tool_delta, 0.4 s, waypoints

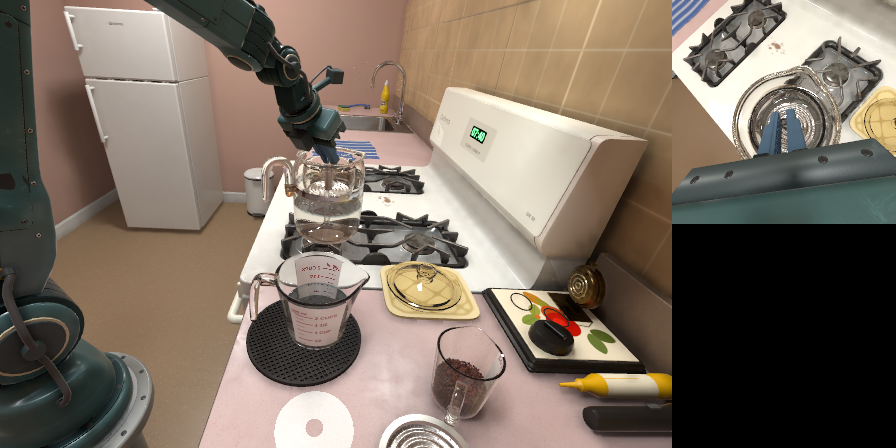R -2 193 641, 37 77 52, 81 0 -58, 9. Camera 1308, 2 47 88, 100 -5 0

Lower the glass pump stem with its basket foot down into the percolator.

R496501503500500500497
